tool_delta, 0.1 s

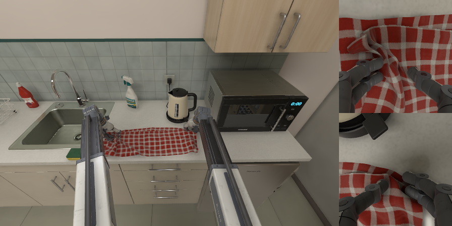R 144 738 718, -16 92 36, 99 17 0, 22, tips 0 -19 145, 12 18 147, -12 22 146. L -352 735 650, 26 96 12, 96 -26 2, 36, tips 0 27 146, 12 -26 147, -12 -26 147. Camera 763, 0 63 77, 100 0 0

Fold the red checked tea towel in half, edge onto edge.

R500500501500500500501t500501500i500500500m500502500 L500500502500500500501t500500500i500500500m500500500
